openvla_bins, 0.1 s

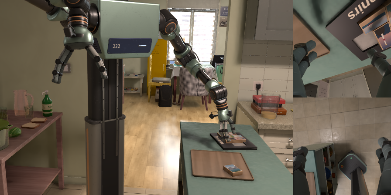R -200 -64 886, 6 99 -10, -99 7 13, 126, tips 0 -75 146, 12 74 147, -12 74 147. L 440 199 1563, 29 95 11, 57 -26 78, 96, tips 0 57 146, 12 -56 147, -12 -56 147. Base. Camera 619, 3 -97 -23

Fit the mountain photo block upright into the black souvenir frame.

128 128 128 128 128 128 255 128 128 128 128 128 128 128 128 128 127 127 124 122 116 123 194 128 128 128 128 128 128 128 128 128 128 128 128
